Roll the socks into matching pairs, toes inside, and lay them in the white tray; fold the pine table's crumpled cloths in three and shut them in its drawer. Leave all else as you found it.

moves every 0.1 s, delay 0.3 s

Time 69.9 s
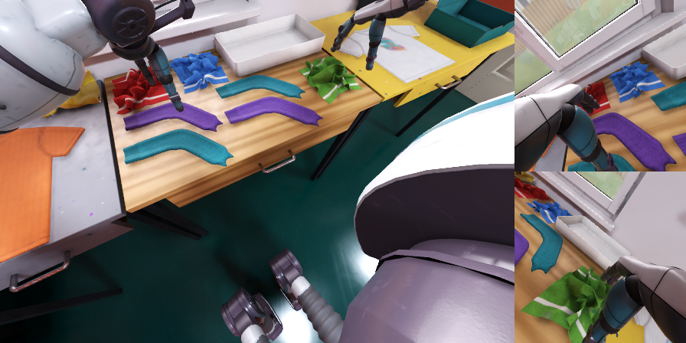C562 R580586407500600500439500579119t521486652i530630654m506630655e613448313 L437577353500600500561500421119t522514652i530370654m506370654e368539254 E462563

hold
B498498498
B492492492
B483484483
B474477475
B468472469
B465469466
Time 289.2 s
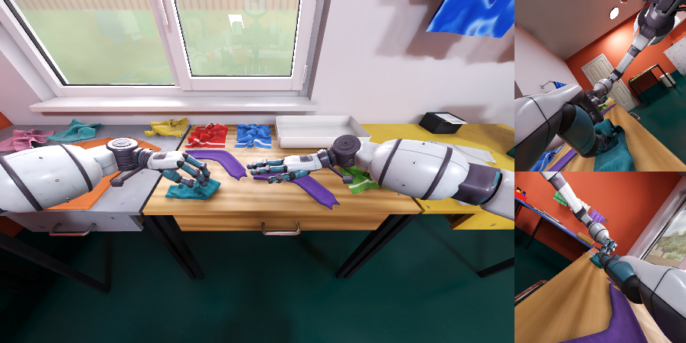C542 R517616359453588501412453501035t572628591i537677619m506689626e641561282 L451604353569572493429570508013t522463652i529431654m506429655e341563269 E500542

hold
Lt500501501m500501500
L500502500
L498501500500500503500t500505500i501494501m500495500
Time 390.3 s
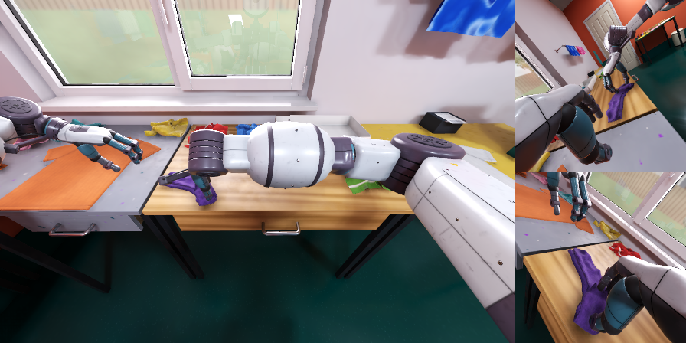C542 R453607351497600507458493590051t521522653i530593654m506593655e584560322 L386593367533594506408534482060t521482653i529402655m505402655e332551253 E500542

R499499503504500502500
R499500504503500502500
R499500504503500501500
R498500503503500501500
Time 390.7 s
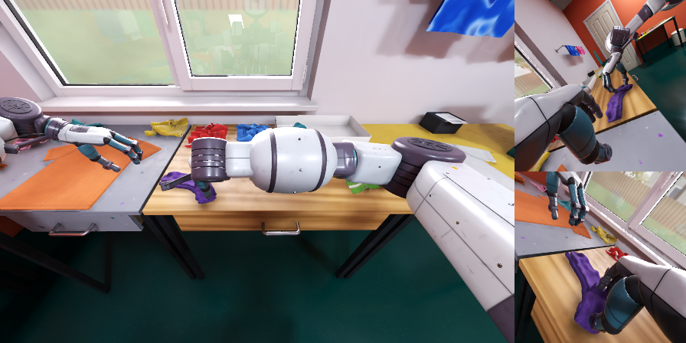C542 R452607352494599514458485589050t521523653i530593654m506593655e584562321 L386593367533594506408534482060t521482653i529402655m505402655e332551253 E500542

R498499503
R498499503502500501500
hold
hold
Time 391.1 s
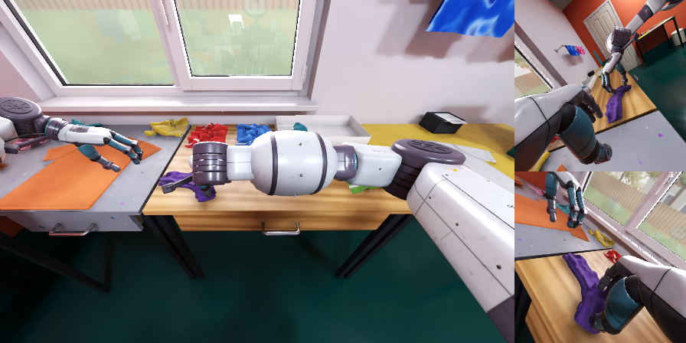C542 R452607354492598518458481589050t521523653i530593654m506593655e585563321 L386593367533594506408534482060t521482653i529402655m505402655e332551253 E500542

Rt500501501
hold
Rt500499500i500502500m500502500
R499500502499500500500t500494500i500506500m500505500e499496501
R498501504t500491500i500507500m500507500
R498500504t500491500m500505500
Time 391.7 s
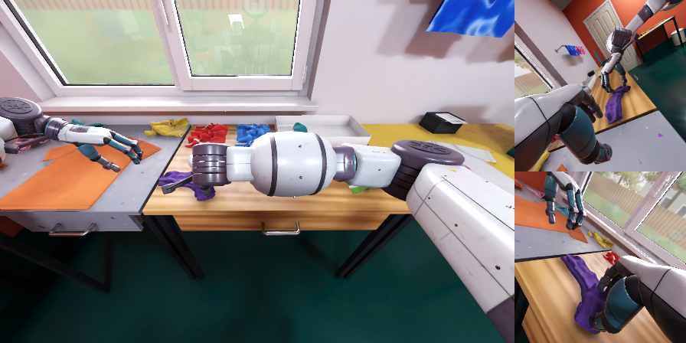C542 R451606354492598519458479588050t521523654i530593654m506593655e584563321 L386593367533594506408534482060t521482653i529402655m505402655e332551253 E500542

R498501503499500500500t500493499
R499500502
R499500501501500500500
R500497499504500502500
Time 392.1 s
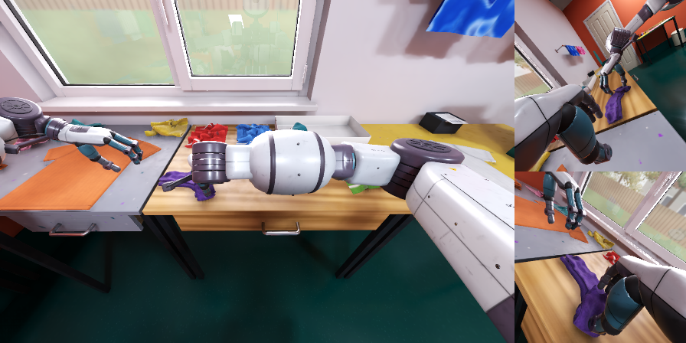C542 R451606356492598518458480589064t521515654i530600654m506600655e584562321 L386593367533594506408534482060t521482653i529402655m505402655e332551253 E500542

R501493498507500503500t501500500
R502490497510500504500t501501500
R502489497509500504500t500503500
R501491497e504499499
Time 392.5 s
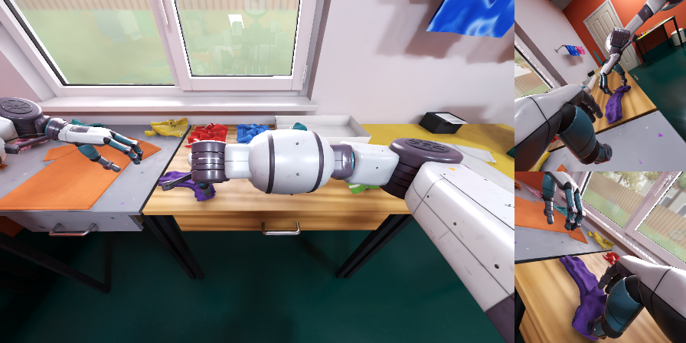C542 R451606356490597521458477588068t521512653i530600654m506600655e585563321 L386593367533594506408534482060t521482653i529402655m505402655e332551253 E500542

R500493499500500500500e500493501
R499495500495500498500e497489503
R500495501492500497500
R500496500494500497500
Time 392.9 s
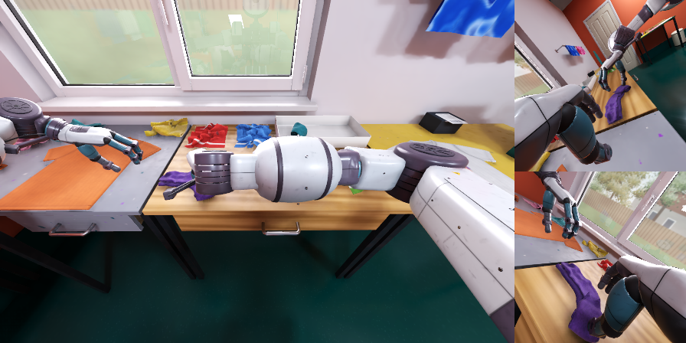C542 R451601355486594530459467585065t521514653i530600654m506600655e586563320 L386593367533594506408534482060t521482653i529402655m505402655e331551253 E500542

R500498500
hold
hold
hold
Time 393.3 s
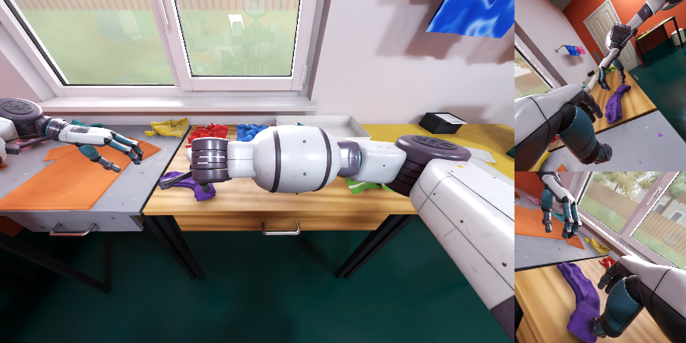C542 R451600355490597522458476588065t521515653i530600654m506600655e585560322 L386593367533594506408534482060t521482653i529402655m505402655e332551253 E500542

hold
R500501501
hold
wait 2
R501500496499500500500t500504500i500497500m500496500
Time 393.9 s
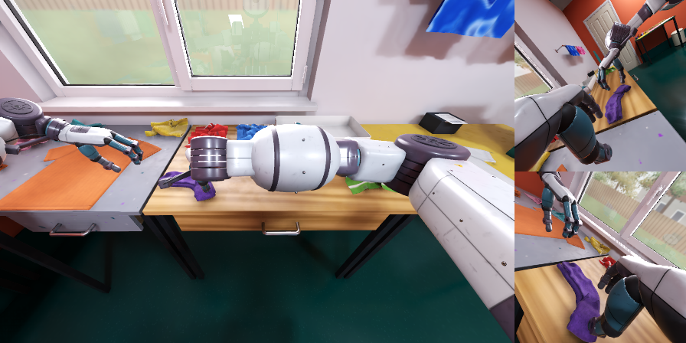C542 R451600355490597522458476588065t521515653i530600654m506600655e585560322 L386593367533594506408534482060t521482653i529402655m505402655e332551253 E500542

R502500491498501499500t500508500i500493500m500493500
R502500486497501498500t500510500i500490500m500490500
R502500483496501498500t500511500i500490500m500494500
R502500482495501498500t500503500i500496500m500495500e498496502
R503500484496501498500t500502500i500497500m500496500
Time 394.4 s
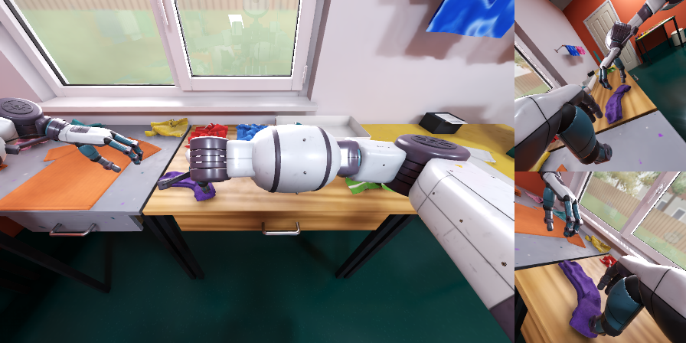C542 R452600352491598520459478589052t521521653i530593654m506594655e584560322 L386593367533594506408534482060t521482653i529402655m505402655e332551253 E500542

R502500488497500498500t500502500i500498500
R501502492497500498500
R501506495497500499500m500498500
R500510498t501511498i500492499m500495499
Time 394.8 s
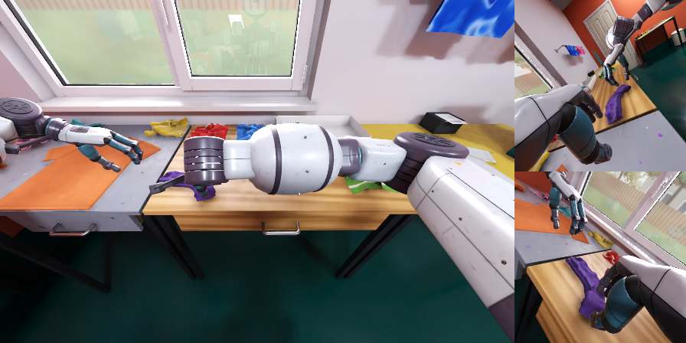C542 R453600345494599515459484590041t521526653i530588654m506588655e584559322 L386593367533594506408534482060t521482653i529402655m505402655e332551253 E500542

R500515499499500500500t500501500i500500501m501500500
R500516500499500499500i500502500m500501500e500506499
R500515500e500504499
R500511500
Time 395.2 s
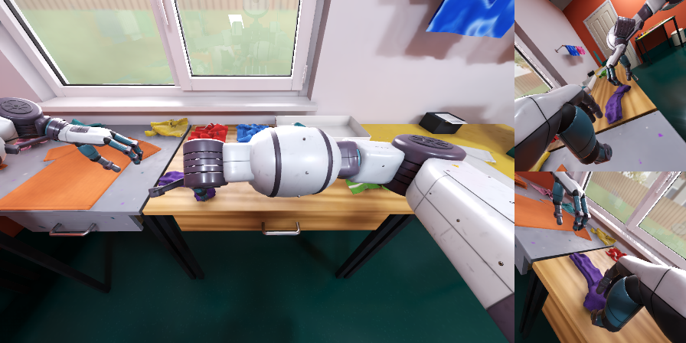C542 R453604343495599512459487590029t522534652i530583654m506584654e583561322 L386593367533594506408534482060t521482653i529402655m505402655e332551253 E500542

R500506500
Rm500501500
hold
hold
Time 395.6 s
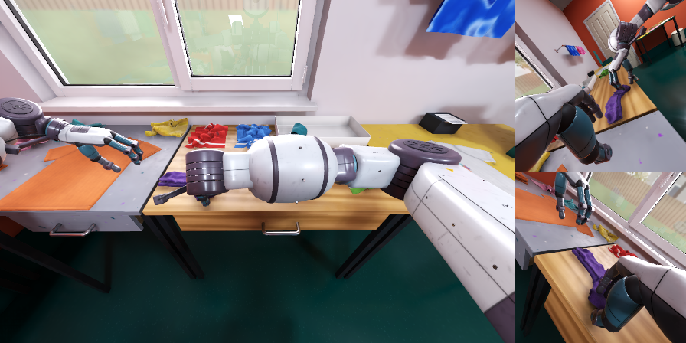C542 R453609343495599511459488590036t521529653i530587654m506586654e583563321 L386593367533594506408534482060t521482653i529402655m505402655e332551253 E500542

Ri500500501
R500501501501500501500t500503500i500498500m500497500
R499501502502500501500t500504500i500496500m500496500
R499501503503500502500i500495500m500496500
R499501504504500502500t500503500i500496500m500496500
R499501504504500502500t500503500i500496500m500496500
R498501503503500501500t500503500i500495500m500496500
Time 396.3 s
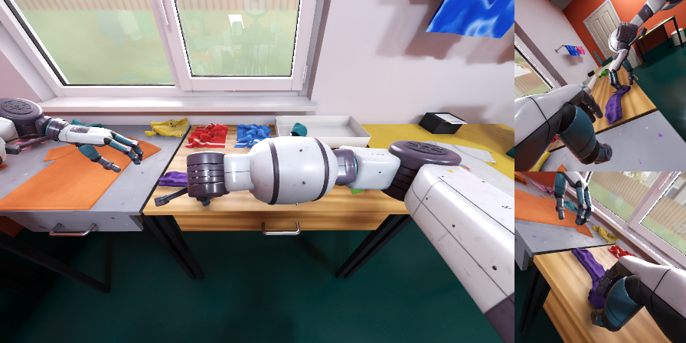C542 R453609344494599513459485590031t521532653i530584654m506583654e584564321 L386593367533594506408534482060t521482653i529402655m505402655e332551253 E500542

R499501502503500501500t500503500m500497501
R499500502503500501500t500503500i500496500m500497501
R499500502502500501500t500503500i500495500m500496500
R499501502502500501500t500504500m500495500
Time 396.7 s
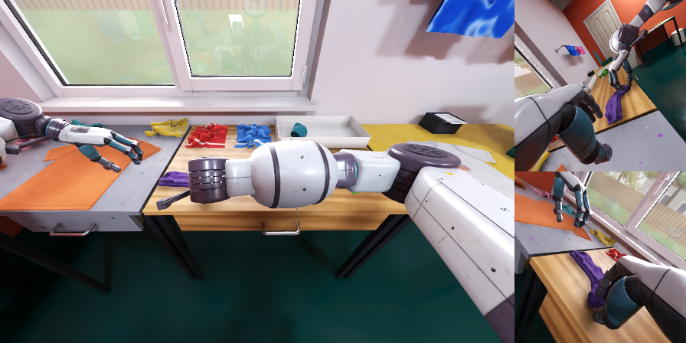C542 R452609346492598518460480589022t522535653i530578654m506578654e584565321 L386593367533594506408534482060t521482653i529402655m505402655e332551253 E500542

R499501502t500504500i500495500m500496500
Rt500504500i500495500m500496500
Rt500504500i500495500m500496500
Rt500504500i500494500m500496500
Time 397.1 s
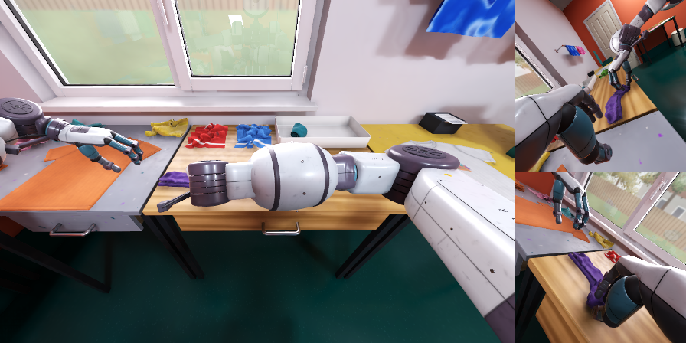C542 R452609347491597522460476589013t522539653i530573655m506573654e584566320 L386593367533594506408534482060t521482653i529402655m505402655e332551253 E500542

Rt500504500i500494500m500495500
Rt500505500i500493499m500495500
Rt500505500i500493499m500495500
Rt500506500m500494500
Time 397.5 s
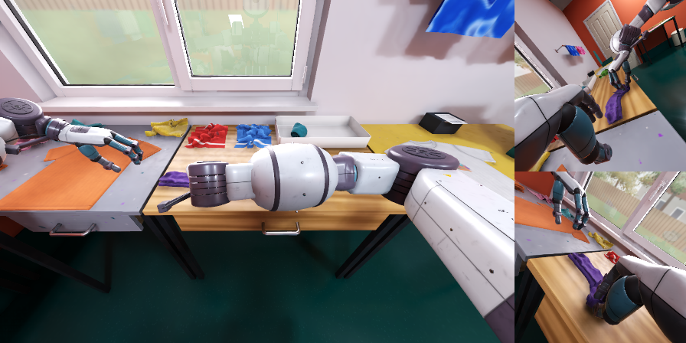C542 R452609347491597522460476588005t522543653i530568655m506569654e584566320 L386593367533594506408534482060t521482653i529402655m505402655e332551253 E500542

Rt500503499i500497499m500497499
R500502500500500500500t500510497i499492497m500497498
Rt501516495i499488496m500495497
Rt501519494i499486495m501494497
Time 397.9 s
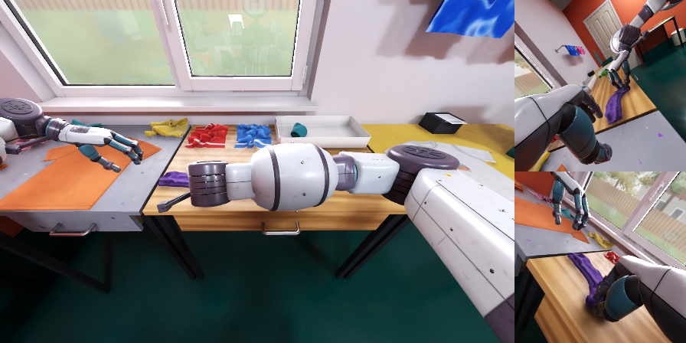C542 R452609347491597522460476588001t522544655i530565656m506565656e584566320 L386593367533594506408534482060t521482653i529402655m505402655e332551253 E500542

hold
hold
R500498501497500499500m500495498
R499494502494500497500
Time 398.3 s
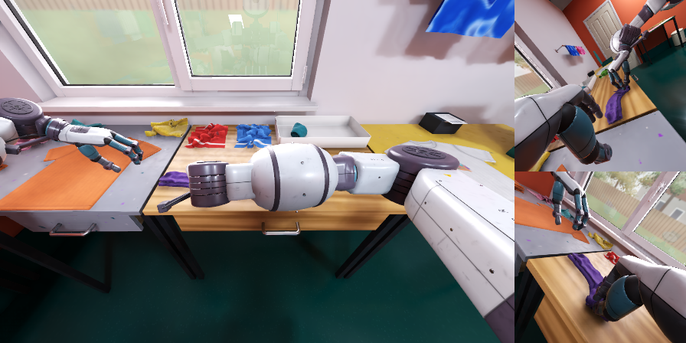C542 R451609347490597522460476588000t521545654i530564655m506564654e584566320 L386593367533594506408534482060t521482653i529402655m505402655e332551253 E500542

R498490504490499495500e493481507
R497487506487498494500
R496485508485497493500
R496485508483497492500
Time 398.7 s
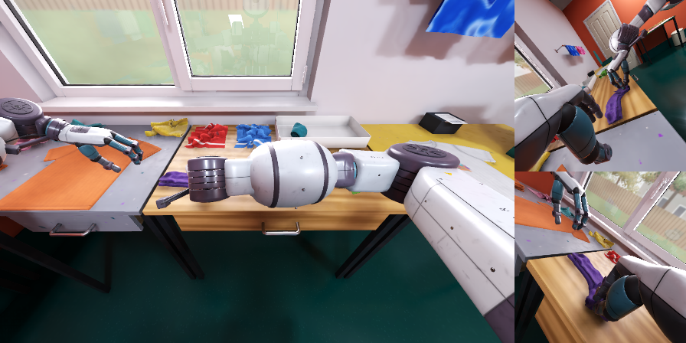C542 R451607347493598517459482590000t521545654i531564655m506563654e583562322 L386593367533594506408534482060t521482653i529402655m505402655e332551253 E500542

R496487509483496492500
R495489510483495492500
R494491511483495491500
R493494511484494491500
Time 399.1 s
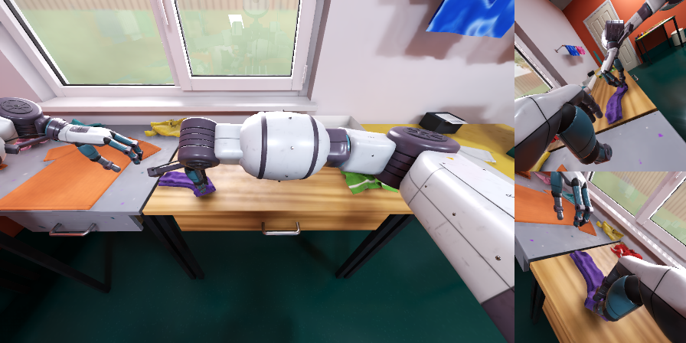C542 R451601349503600494455507589000t521545654i530564655m506563654e576554325 L386593367533594506408534482060t521482653i529402655m505402655e332551253 E500542

R493497512486494491500e472490505
R493499512488494492500e473491504
R494499509491495494500e476492503
R496500506494496496500
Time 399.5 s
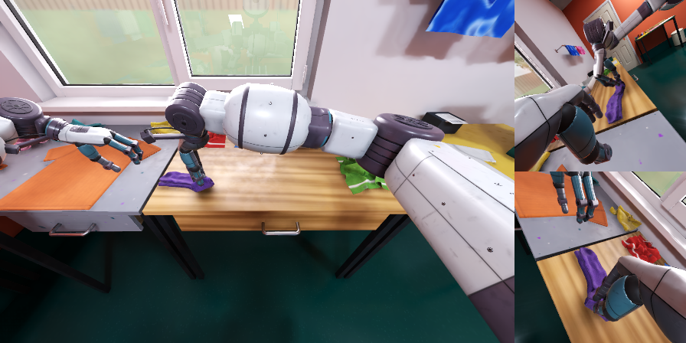C542 R449598353517594472451533581000t521545654i530564655m506562654e565550328 L386593367533594506408534482060t521482653i529402655m505402655e332551253 E500542

R498500504497498498500
hold
hold
hold
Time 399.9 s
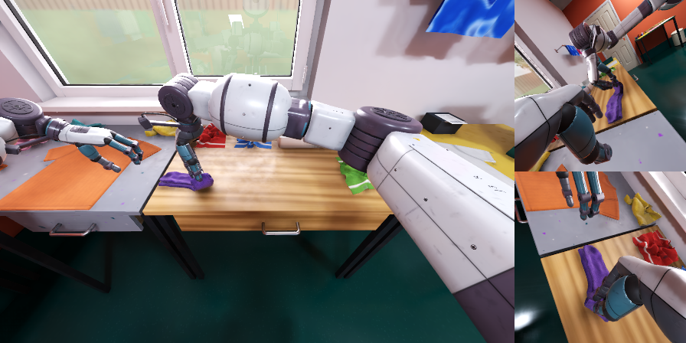C542 R447598356527588462449547572000t521545654i530564655m506562654e558548329 L386594367533594506408534482060t521482653i529402655m505402655e332551253 E500542

R499497501500499499500
R498494502499498498500
R496491503497497498500
R495491505496497497500
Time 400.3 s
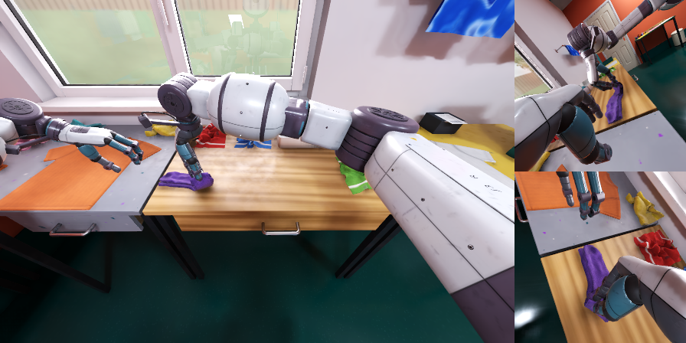C542 R447598356527588462449547572000t521545654i530564655m506562654e557548329 L386593367533594506408534482060t521482653i529402655m505402655e332551253 E500542

R494493508496496496500
R492497510495494496500
R491501511495493496500
R489502513495492496500
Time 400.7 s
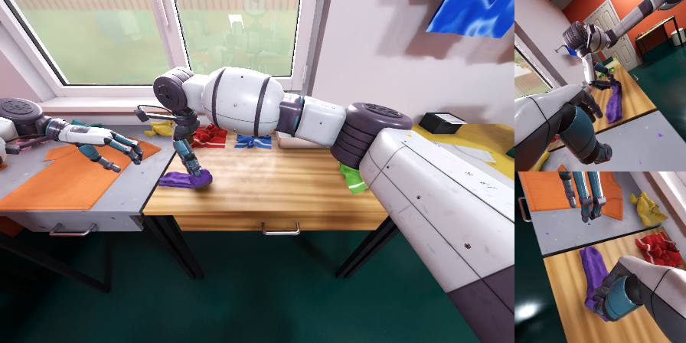C542 R446594358532585459448552568000t521545654i530564655m506562654e551545329 L386593367533594506408534482060t521482653i529402655m505402655e332551253 E500542

R489502512496492496500e470491499
R488503511497493496500e471486498
R489504509498494497500e474486498
R489506508498494498500e475492497
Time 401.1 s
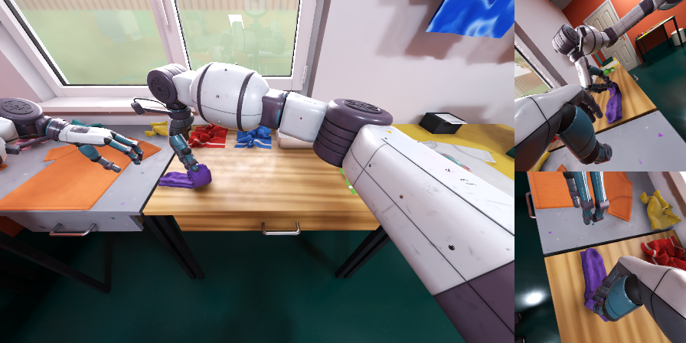C542 R442594363541580456445560558000t521545654i530564655m506562654e539543329 L386593367533594506408534482060t521482653i529402655m505402655e332551253 E500542

R490508507499495498500
R491509506499496499500
R493508503500497499500
R495506502500497500500
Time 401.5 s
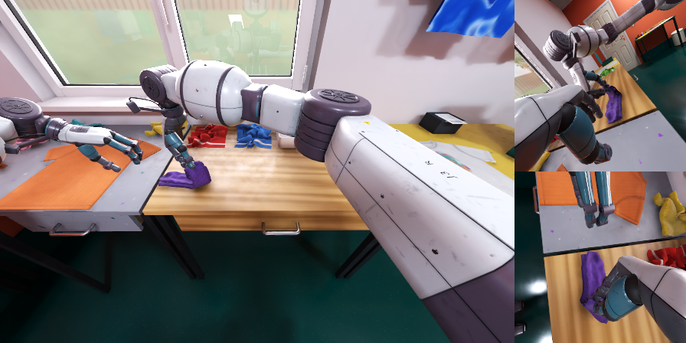C542 R438595367549576457443565550000t521545654i530564655m506562654e528539328 L386593367533594506408534482060t521482653i529402655m505402655e332551253 E500542

R497503501
hold
hold
hold
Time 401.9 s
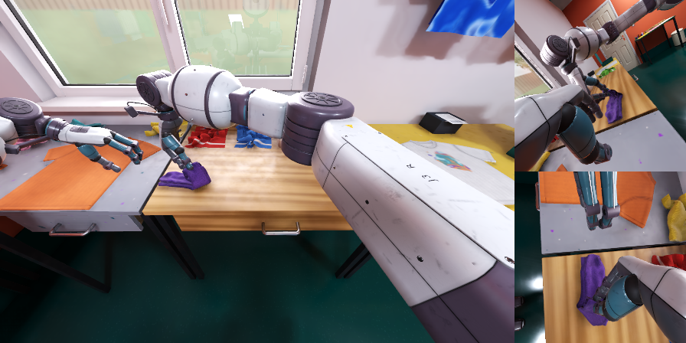C542 R435598368551575459441566547000t521545654i530564655m506562654e524541327 L386593367533594506408534482060t521482653i529402655m505402655e332551253 E500542

R499502500501499500500
R498505501501499501500
R498508501503498504500
R498510501505498506500
R499510501507498509500
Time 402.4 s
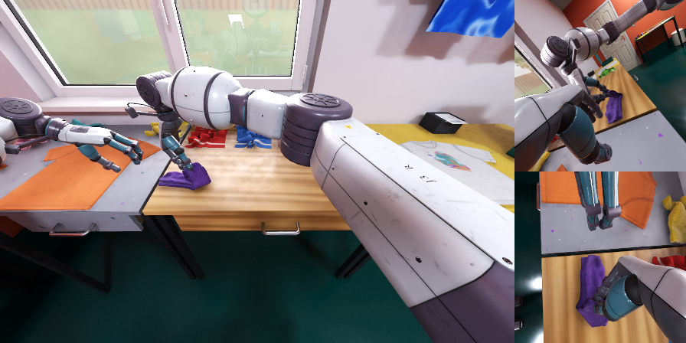C542 R435599368551576460440565547000t521545654i530564655m506562654e524541327 L386593367533594506408534482060t521482653i529402655m505402655e332551253 E500542

R499510500508498511500
R500507500507498511500
R500505499506499509500
R500503500503500506500
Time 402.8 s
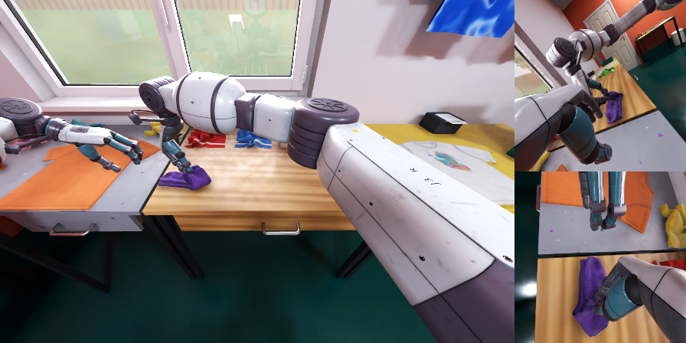C542 R434603369545584468433555550000t521545654i530564655m506562654e533545328 L386593367533594506408534482060t521482653i529402655m505402655e332551253 E500542

hold
hold
hold
hold
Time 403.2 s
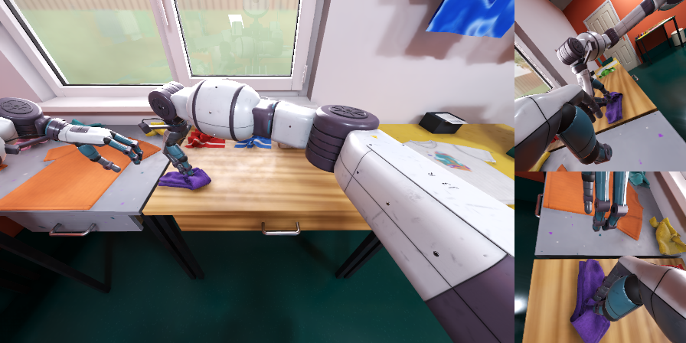C542 R433606369536590474427544552000t521545654i530564655m506562654e540547329 L386593367533594506408534482060t521482653i529402655m505402655e331551253 E500542

hold
R500500500503500504500t502517495i499488496e511499501
R500501500506500508500t501508497i499498499m500505500
R501500500508500510500t500492499i499515501m500519501
R501500500508500511500t500483499i499525500m500524501
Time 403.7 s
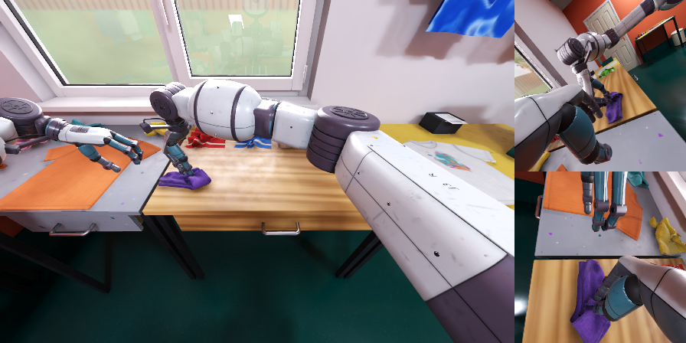C542 R433606369535590474427543552000t521545654i531564655m506562654e540547329 L386593367533594506408534482060t521482653i529402655m505402655e332551253 E500542

R500500501507500510500t501480500i500525500m500516500
R500501501506500510500t500487500i500515498m500511500
R499501501506500510500t500495500i500505499
R500501501507500509500
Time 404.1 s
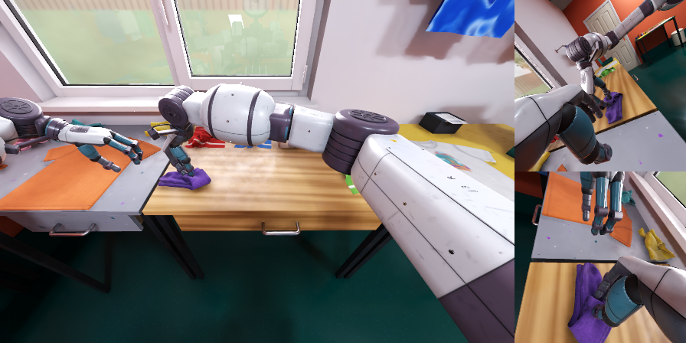C542 R432606370520597486421524557032t521531653i530584656m506584655e552550329 L386593367533594506408534482060t521482653i529402655m505402655e331551253 E500542

R499500501506500509500e518507498
R499500501506500509500
R498500501506500509500
R499501501506500508500t500501500
